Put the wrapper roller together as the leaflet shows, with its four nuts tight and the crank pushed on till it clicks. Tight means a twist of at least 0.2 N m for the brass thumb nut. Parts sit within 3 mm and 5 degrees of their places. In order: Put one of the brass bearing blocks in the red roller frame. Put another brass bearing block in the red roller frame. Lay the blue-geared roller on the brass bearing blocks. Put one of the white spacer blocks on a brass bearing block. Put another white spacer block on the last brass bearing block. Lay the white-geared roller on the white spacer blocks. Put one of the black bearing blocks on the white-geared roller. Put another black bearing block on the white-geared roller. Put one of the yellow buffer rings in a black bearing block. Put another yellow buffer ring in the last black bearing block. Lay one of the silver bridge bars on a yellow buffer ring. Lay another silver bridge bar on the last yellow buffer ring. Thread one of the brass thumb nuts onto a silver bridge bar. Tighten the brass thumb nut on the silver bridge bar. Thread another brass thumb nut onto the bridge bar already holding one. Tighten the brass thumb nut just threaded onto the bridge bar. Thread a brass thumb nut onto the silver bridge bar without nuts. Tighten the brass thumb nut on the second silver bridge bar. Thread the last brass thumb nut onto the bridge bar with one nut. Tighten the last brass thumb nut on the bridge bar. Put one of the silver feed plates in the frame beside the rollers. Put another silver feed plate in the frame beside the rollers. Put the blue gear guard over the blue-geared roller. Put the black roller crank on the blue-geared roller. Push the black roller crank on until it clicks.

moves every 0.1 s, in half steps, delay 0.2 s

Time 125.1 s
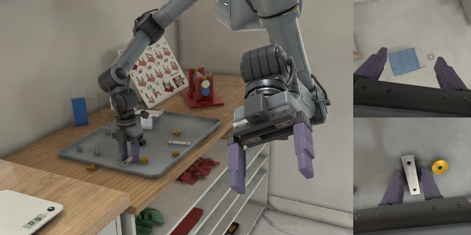C520 R451660574500600500588500452037e470559638 L528574379489554416581456461094e574588494

hold
hold
hold
hold
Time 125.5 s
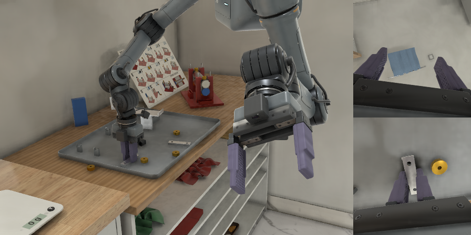C520 R452660574499600500588500452019e470559639 L528574379489554416581456461094e574588494

hold
R500488500
R500474500
R499456504
R504446511500502498500
R513454527500504498500
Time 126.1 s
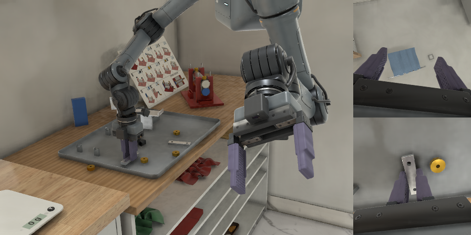C520 R452654574499600500588501452019e469557641 L529574379489554416581456461094e574588494

R523468546500508500500e506482552
R535474568500512500500
R540476584500514500500
R545478591500516498500
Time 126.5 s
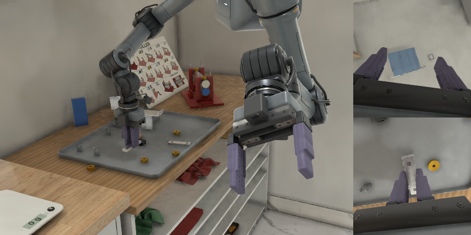C520 R457646584499600500585500447019e471553652 L528574379489554416581456461094e574588494

R546478593500516498500
R547478591500516500500
R546478593500516500500
R544478593500516500500
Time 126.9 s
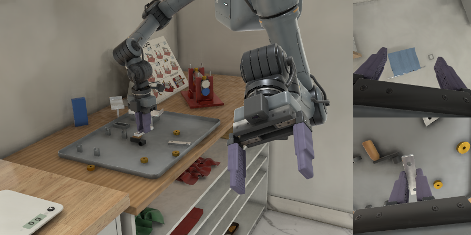C520 R465641602500600500579500438019e481548673 L528574379489554416581456461094e574588494

R545478591500516500500
R545478591500516500500
R546480593498516498500
R546480593498516498500
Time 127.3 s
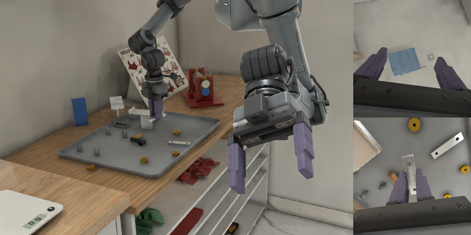C520 R476636622499600500570501429019e496537690 L528574379489554416581456461094e574588494

R547480591500516500500
R545480591500516500500
R544480593500516500500
R546480593500516500500
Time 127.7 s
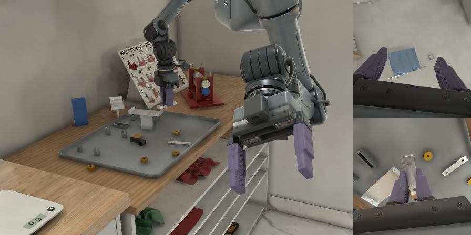C520 R487631646500600500560500420019e515520702 L528574379489554416581456461094e574588494

R546480593500516500500
R545480591500516500500e574424505
R544480593500516500500e570428498 Le500500500
R546480593500516500500
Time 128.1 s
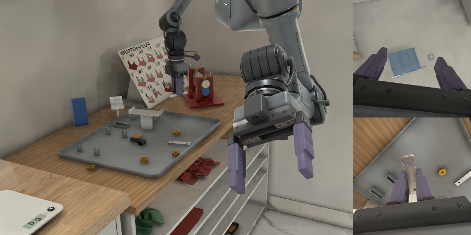C520 R496627664500600500550500414019e531502705 L529574379489554416581456461094e573589494

R546480593500516500500
R547482591500516500500
R546480593500516500500
R546480593500516500500
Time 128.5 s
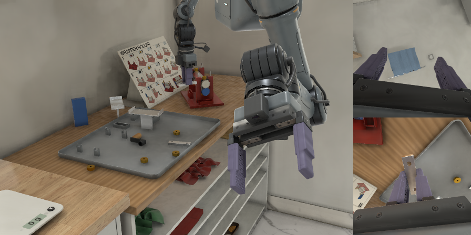C520 R508622687500600500538500407019e543488703 L528574379489554416581456461094e574588494

R544480593500516500500e531470486
R544484593500516500500e529478488
R543488588500516500500
R535494570500514500500
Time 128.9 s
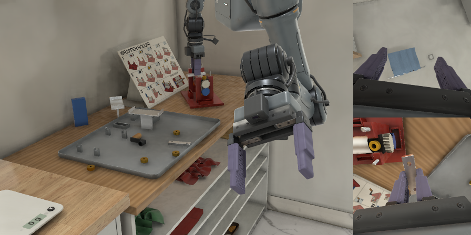C520 R516619705500600500528500404019e550481700 L528574379489554416581456461094e573588494

R526502552502510500500
R514514529
R508520512500502500500
R501512504
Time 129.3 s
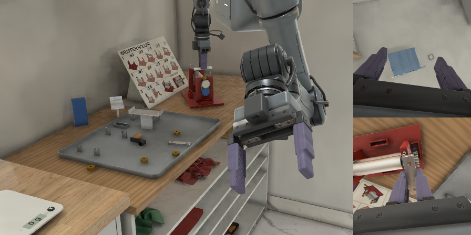C520 R524619720500600500519500402019e551481700 L529574379489554416581456461094e573589494

hold
R500500500
hold
hold
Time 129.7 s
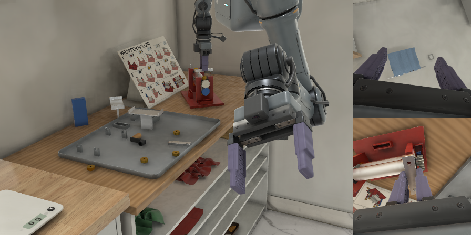C520 R524620720499600500518500402019e550482700 L528574379489554416581456461094e573589494

R500506500
R500512500
R500520498
R500524500
R500522500
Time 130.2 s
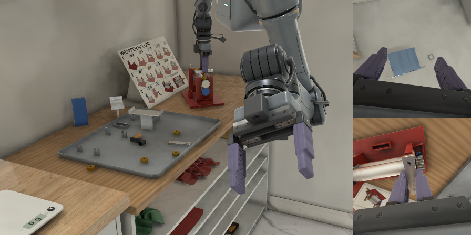C520 R524622720500600500518500402019e549484701 L528574379489554416581456461094e573589494

R500518500
R500510500
hold
hold
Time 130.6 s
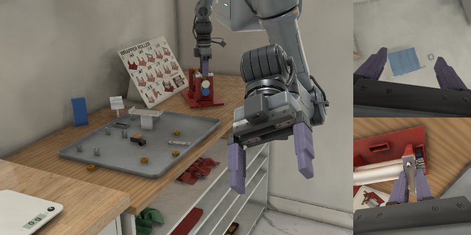C520 R524627720500600500518500402019e547487702 L528574379489554416581456461094e573589494

R500502500500500500515
R500502500500500500510
hold
hold
hold
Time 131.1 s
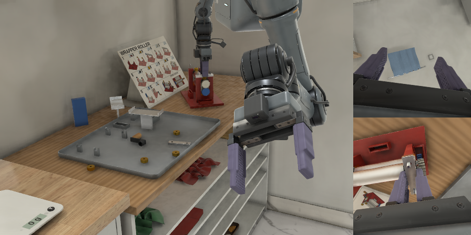C520 R524627720500600500518500402033e547487702 L528574379489554416581456461094e573589494

hold
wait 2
R500486500
R500474498
R499462494
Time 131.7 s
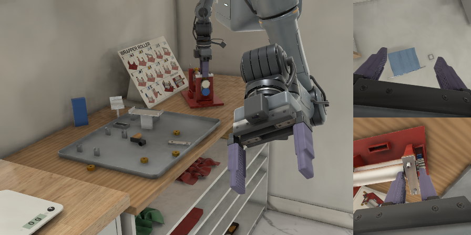C520 R524626720500600500518500402029e547486702 L528574379489554416581456461094e573589494

R495458483500502500500
R490472461500504500500
R484490440500506500507
R480506420500510500500
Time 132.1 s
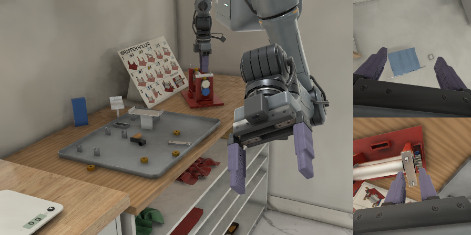C520 R523619717499600500517500401029e551480699 L528574379489554416581456461094e573589494

R476518407500512500500e496520507
R473526403498510500500e487532514
R475528403498510500500e476538516
R477530403500512500500
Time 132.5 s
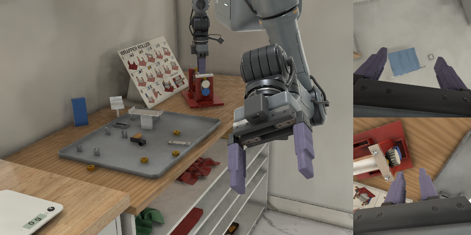C520 R518621696499600500509500400036e550483701 L529574379489554416581456461094e574588494

R473530403500512500500
R473528403500512500500
R475528403500510500500
R475530403500510500500
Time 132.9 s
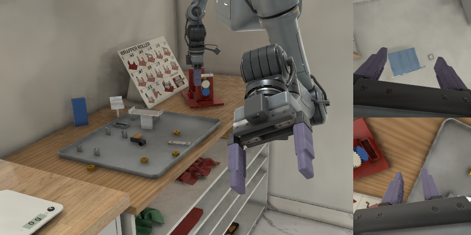C520 R513627677500600500501500400036e541494705 L529574379489554416581456461094e574588494

R475530403500512500500
R475530403500512500500
R475530405500510500500
R475530403498510500500
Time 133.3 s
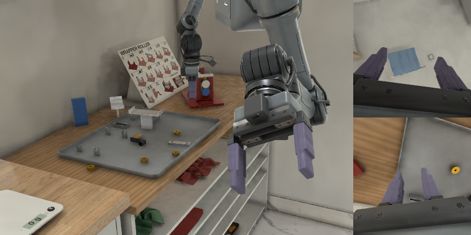C520 R507634656500600500492500400036e525511705 L529574379489554416581456461094e574588494

R475528403500512498500
R475528403500512498500e408588450
R473530403500510500500e411584439
R475530405500510500500e418580430
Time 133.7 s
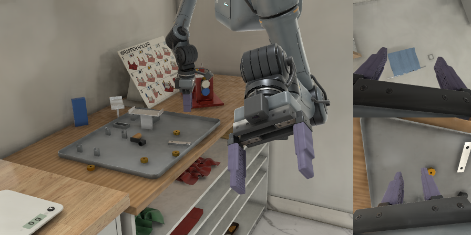C520 R501641631500600500483500402036e506531697 L529574379489554416581456461094e574588494

R477528405500512500500e428574424
R478524418500510500500e442560427
R483520433500508500500
R490518459
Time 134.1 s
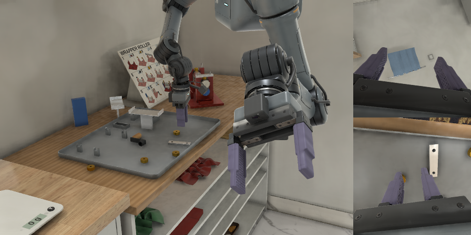C520 R495647611500600500475500403036e490547681 L528573379489554416581456461094e574588494

R496514479500502500500
hold
R498502500
hold
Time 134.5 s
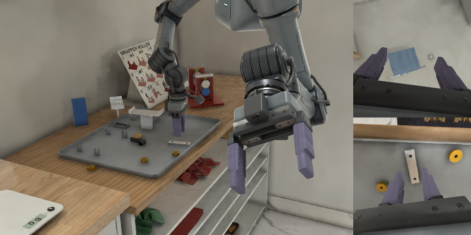C520 R494650605500600500473500404036e487552675 L529574379489554416581456461094e574588494

R500500500
hold
R500508500
R500520502
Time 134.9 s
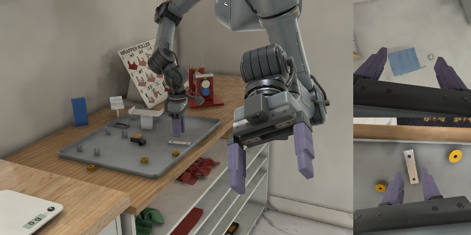C520 R494651605500600500473500404036e487552675 L529574379489554416581456461094e574588494

R502532500
R502538500
R500534500
R500524500
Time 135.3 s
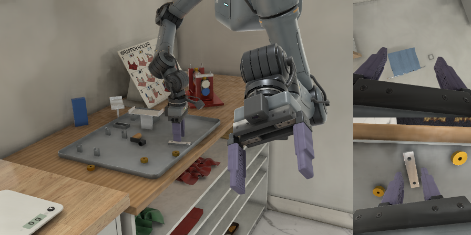C520 R494657605500600500473500404036e489554674 L528574379489554416581456461094e574588494

R500512500
hold
hold
R500500500500502500464
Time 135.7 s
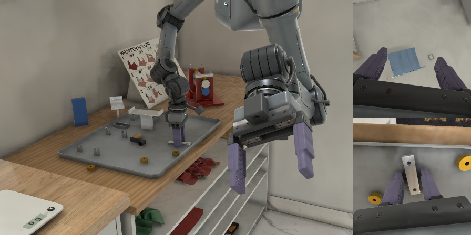C520 R494660605500600500473500404036e489556674 L528574379489554416581456461094e574588494

hold
hold
hold
hold
hold
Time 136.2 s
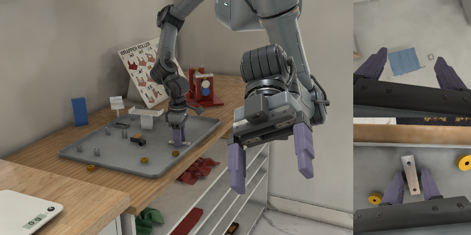C520 R494660605500600500472500404020e489556674 L528574379489554416581456461094e574588494

hold
hold
R500486500
R500470502
R501454506e490478510
